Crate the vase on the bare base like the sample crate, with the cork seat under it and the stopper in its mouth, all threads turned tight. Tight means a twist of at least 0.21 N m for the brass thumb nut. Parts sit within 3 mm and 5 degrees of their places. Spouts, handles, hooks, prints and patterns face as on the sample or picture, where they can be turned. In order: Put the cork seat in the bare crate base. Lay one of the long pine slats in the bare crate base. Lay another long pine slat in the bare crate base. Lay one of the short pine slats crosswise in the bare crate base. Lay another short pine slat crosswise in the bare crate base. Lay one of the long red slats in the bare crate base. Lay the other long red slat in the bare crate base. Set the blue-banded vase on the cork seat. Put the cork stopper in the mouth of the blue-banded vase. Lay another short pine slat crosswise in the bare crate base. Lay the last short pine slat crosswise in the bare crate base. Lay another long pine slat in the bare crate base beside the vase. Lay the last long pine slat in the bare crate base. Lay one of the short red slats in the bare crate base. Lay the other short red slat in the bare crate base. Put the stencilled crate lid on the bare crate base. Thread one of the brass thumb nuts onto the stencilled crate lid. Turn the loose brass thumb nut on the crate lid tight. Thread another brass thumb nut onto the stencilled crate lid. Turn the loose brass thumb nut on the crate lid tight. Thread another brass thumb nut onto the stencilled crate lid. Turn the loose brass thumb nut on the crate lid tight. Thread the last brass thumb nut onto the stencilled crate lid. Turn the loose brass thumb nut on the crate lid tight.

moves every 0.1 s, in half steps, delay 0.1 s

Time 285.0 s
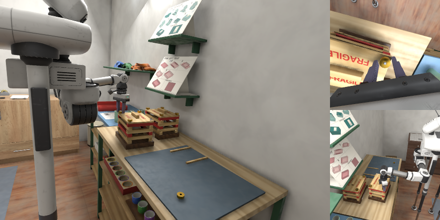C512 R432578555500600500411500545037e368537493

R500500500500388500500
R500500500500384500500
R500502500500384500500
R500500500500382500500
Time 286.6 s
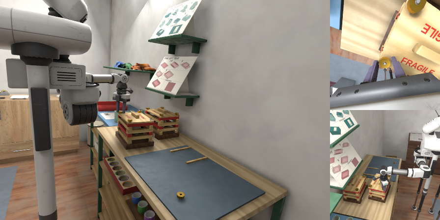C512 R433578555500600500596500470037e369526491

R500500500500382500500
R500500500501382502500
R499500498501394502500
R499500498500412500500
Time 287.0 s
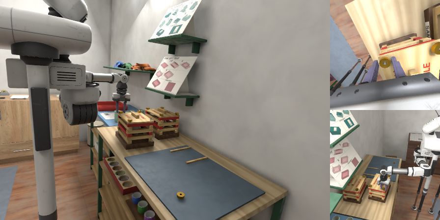C512 R433578555500600500586500552037e369522490

R500498500500440500481
R501500502500470500500
hold
hold
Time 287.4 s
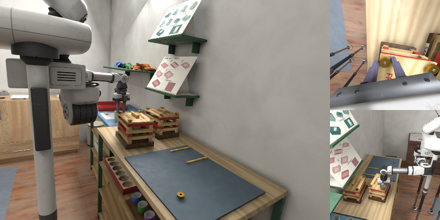C512 R433578555500600500562500579037e370519489

hold
hold
R500500500500516500500
R500500500500542500500
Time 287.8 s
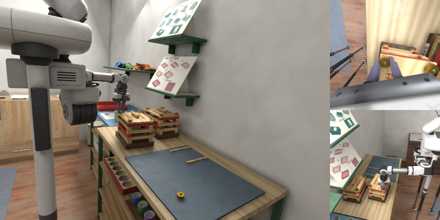C512 R433578555500600500563500578027e370519489

R500500500500572500500
R500500500500596500500
R500500500500612500500
R500498500500616500500
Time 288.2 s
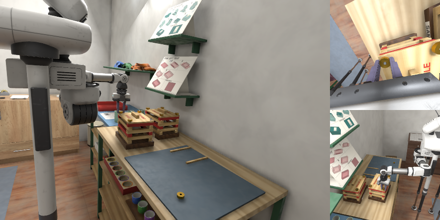C512 R433578555500600500594500533027e369522490

R500498500500616500500
R500498500500616500500e498524505
R500498500500618500500
R500498500500618500500
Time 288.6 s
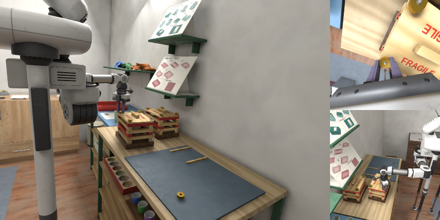C512 R432578555500600501588500452027e368526490

R500498500500618500500
R502498499500616500500
R502498499500616500500
R502498499500618500500
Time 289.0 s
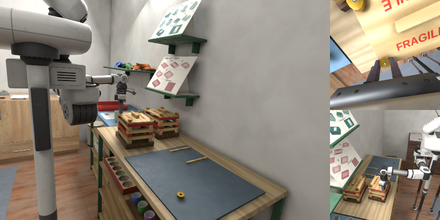C512 R432578555500600501514501401027e368531491

R502498499500620500500
R500498500500620500500
R500498500500622500500
R500498500500622500500
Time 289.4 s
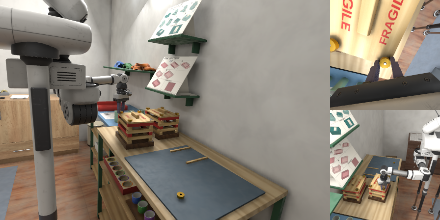C512 R433578555500600501436501423030e368533492

R500500500500610500500
R500500500500590500500
R500500500500564500500
R500500500500532500500
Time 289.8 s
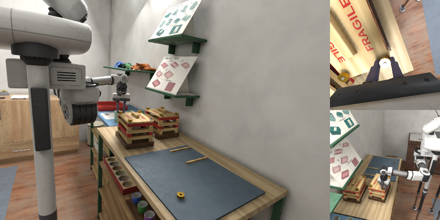C512 R433578555501600500404501472030e368535492

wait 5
R500502500
hold
hold
R500502500500516500500
R500502500500532500500
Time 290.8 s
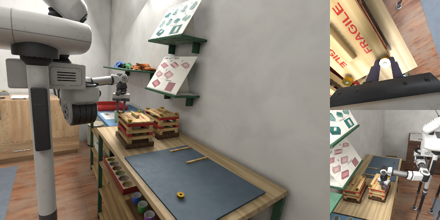C512 R433578555501600500402501481029e368535492

R500502500500540500500
R500502500500538500500
R500502500500524500500
R500502500500510500513
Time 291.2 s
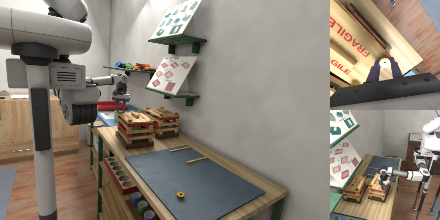C512 R432578555501600500400501504028e368535492

hold
hold
hold
hold
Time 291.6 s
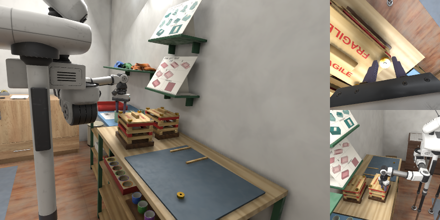C512 R432578555500600500400500509041e368536492

hold
R500482500e501478497
R502466499500498500500e505460498
R510454487501496502500e504456494
R520456471500492500500e501466493
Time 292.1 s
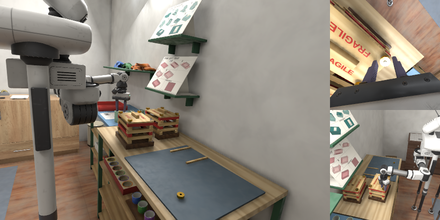C512 R433575555500600500400500508041e369532492

R539470445500486500500
R553490422500480500500
R562502409500478500500
R565504405500476500500
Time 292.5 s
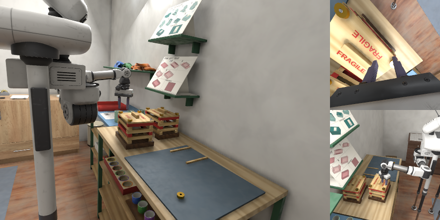C512 R442569542500600501400500497041e368526490

R567504405499476498500
R563506406497476499500
R554506419497480499500
R544506437500484500500
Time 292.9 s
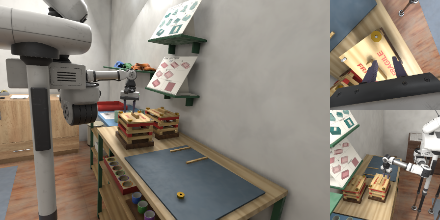C512 R455570523500600500402500480041e371523491

R534504452500488500500
R528504459499490498500
R528506459499490498500
R530506454500488500500e519502513
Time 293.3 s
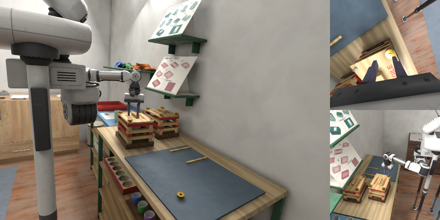C512 R461571514500600501404500472041e373521492

R529508457498488501500e520504515
R529510457497490499500e519502513
R538516442499486498500
R550522421500480500500
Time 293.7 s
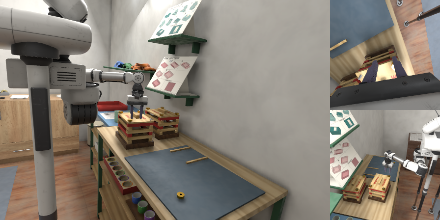C512 R467573504500600500406500465041e377521495

R558526409500478500500
R561528405500478500500
R561528405500476500500
R561526405500476500500e593492531
